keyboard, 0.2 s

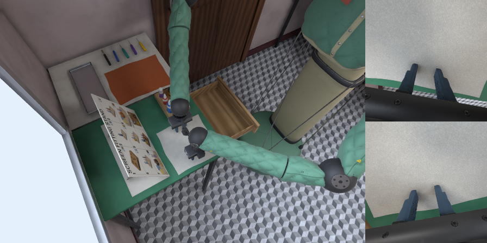R -12 1066 550, 0 100 0, -88 0 -47, 34. L 66 1066 399, 0 100 -1, 89 0 46, 34. Base. Camera 1880, 0 87 48, 100 0 0

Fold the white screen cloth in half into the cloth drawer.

R> x7 L> x7
